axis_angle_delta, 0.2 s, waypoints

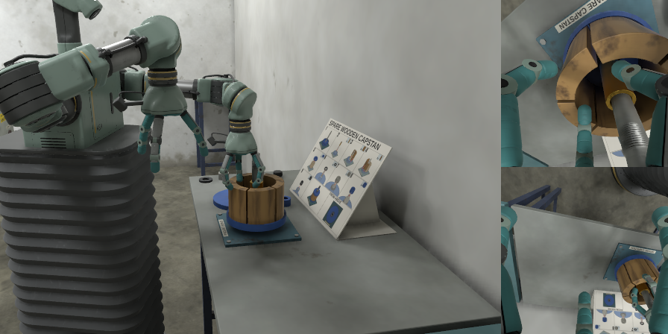R 384 -319 327, 0 0 -100, 0 100 0, 142, tips 0 -82 147, 71 41 147, -71 41 147. L 499 -9 160, 2 -2 -100, -28 96 -3, 65, tips 0 41 146, 35 -20 147, -35 -20 147. Base. Camera 678 -1242 599, -12 95 -30, 99 12 0

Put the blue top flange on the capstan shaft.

right position: 0.0 0.0 0.0; rotation: -0.90 -0.42 0.07 0.1
left position: -2.0 0.8 3.9; gripper: 6.8; thumb: 0.0 0.1 0.0; index: 0.0 0.0 0.0; middle: -0.2 -0.1 0.0
base: 0.0 0.0 0.0
